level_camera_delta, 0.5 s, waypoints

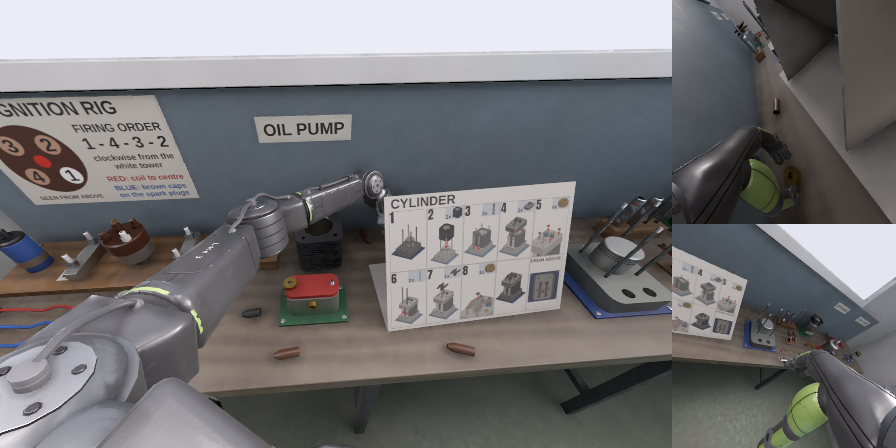R 574 202 0, 0 100 0, 47 0 88, 96, tips 15 -12 123, 21 106 124, 4 106 125, -13 107 122, -28 104 102. L 177 549 552, -1 100 8, -99 0 -15, 37, tips 15 -21 124, 24 -72 125, 7 -73 125, -10 -40 66, -21 -39 60. Base. Head 28 42. Camera 573, 0 67 74, 100 0 0

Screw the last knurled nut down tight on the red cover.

R500500500 L499509500500500500484t500493500i500510500m500510501r500500500l500500500 B500500500
